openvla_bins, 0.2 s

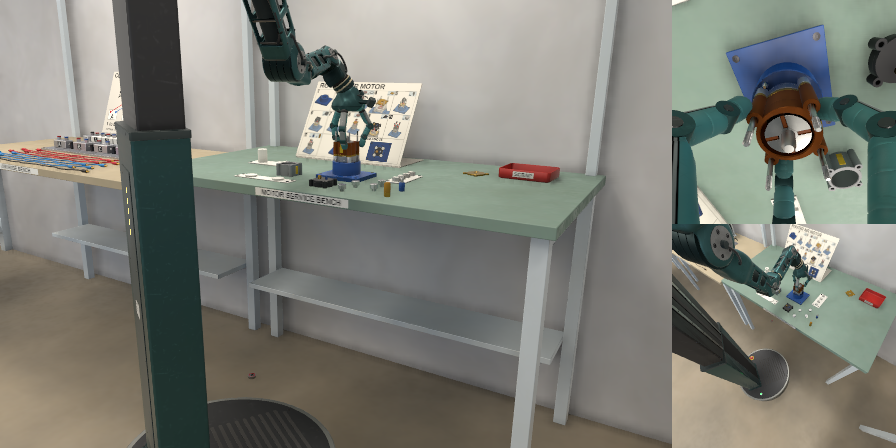R 36 -238 1676, 0 96 26, -97 6 -22, 59, tips 0 -40 152, 32 19 152, -32 19 152. Base. Camera 1166, 0 -96 -26

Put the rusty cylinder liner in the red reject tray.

128 128 128 128 128 128 74 128 134 127 124 123 126 132 124 126 128 128 128
